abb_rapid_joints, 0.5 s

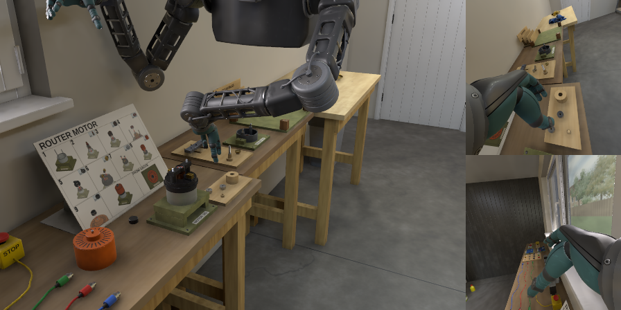R joints 7 27 28 142 49 -78 45, 475 -318 1425, 56 55 -62, 83 -40 39, 96, tips 15 -12 123, 21 106 124, 4 106 125, -13 107 122. L joints 53 10 -99 92 90 -73 -69, 213 -64 985, -7 18 -98, 88 47 2, 48, tips 15 -13 125, 23 -76 126, 6 -74 126, -10 -40 66. Torso joints 756. Base. Camera 1327 596 1548, -81 -43 -40, -47 88 -1
T_ROB_R: MoveAbsJ [6.6,26.9,28.3,141.6,48.7,-77.7,44.5], vmax, fine, tool0;
T_ROB_R: g_MoveTo 96.0;
T_ROB_R: Set_thumb [15.0,-12.0,123.1];
T_ROB_R: Set_index [21.1,105.7,124.2];
T_ROB_R: Set_middle [4.0,106.3,125.3];
T_ROB_R: Set_ring [-12.5,106.7,121.6];
T_ROB_L: MoveAbsJ [52.8,10.2,-99.1,91.7,90.3,-72.9,-69.4], vmax, fine, tool0;
T_ROB_L: g_MoveTo 47.6;
T_ROB_L: Set_thumb [15.0,-12.5,124.8];
T_ROB_L: Set_index [23.3,-76.0,125.9];
T_ROB_L: Set_middle [5.9,-74.2,125.5];
T_ROB_L: Set_ring [-9.8,-40.0,66.1];
Set_torso [755.8];
Set_base [0.0,0.0,0.0];

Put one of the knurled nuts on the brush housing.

T_ROB_R: MoveAbsJ [6.7,26.9,28.3,141.6,48.7,-77.7,44.6], vmax, fine, tool0;
T_ROB_R: Set_thumb [14.9,-12.0,123.1];
T_ROB_L: MoveAbsJ [48.7,17.7,-98.3,95.8,82.9,-57.3,-56.2], vmax, fine, tool0;
T_ROB_L: g_MoveTo 35.4;
T_ROB_L: Set_thumb [14.9,-21.2,124.3];
T_ROB_L: Set_index [23.3,-69.9,124.9];
T_ROB_L: Set_middle [5.8,-69.6,125.0];
T_ROB_L: Set_ring [-9.8,-40.0,65.2];
